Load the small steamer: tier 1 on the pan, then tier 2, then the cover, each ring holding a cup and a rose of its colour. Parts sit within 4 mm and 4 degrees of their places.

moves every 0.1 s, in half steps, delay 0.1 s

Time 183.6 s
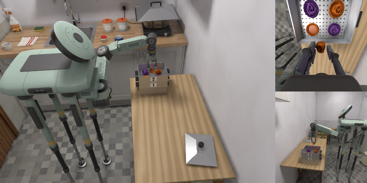C541 R516732582500600499600500505035e429697584

R463564539
R481566519
R494550506
R498528500
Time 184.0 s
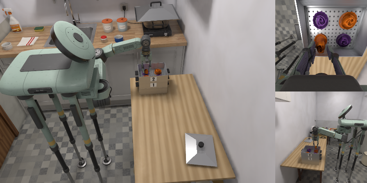C541 R507742591500600499600500505035e420704586

hold
hold
R500500500
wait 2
R502520498
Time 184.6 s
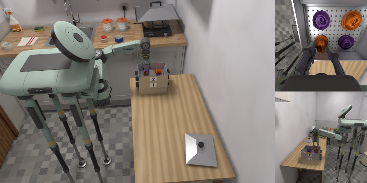C541 R507745591499600499600501505035e419706586

R502538498
R500544498
R500534500
R500524500
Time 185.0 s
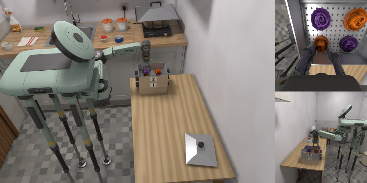C541 R507751591499600499600501505035e419709587

R500516500
R500508500
R500504500500500500513
hold
